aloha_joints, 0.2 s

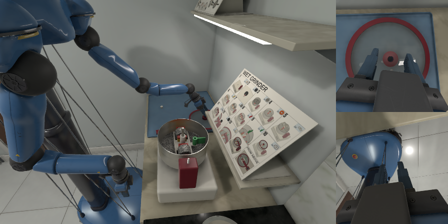R joints 0 -36 116 0 -80 0, 205 -216 -15, 0 0 -100, 0 -100 0, 26. L joints 9 33 51 17 -52 -30, 736 269 73, 56 -14 -82, -25 -97 1, 58. Torso joints 731. Base. Camera 409 -620 758, 4 80 -59, 100 -8 -4
[0.160, 0.573, 0.883, 0.299, -0.907, -0.525, 0.62, 0.006, -0.622, 2.022, 0.000, -1.403, -0.005, 0.27, 0.731, 0.000, 0.000, 0.000]

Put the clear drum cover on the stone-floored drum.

[0.160, 0.574, 0.874, 0.300, -0.901, -0.528, 0.62, 0.004, -0.620, 2.016, -0.001, -1.401, -0.003, 0.27, 0.732, 0.000, 0.000, 0.000]
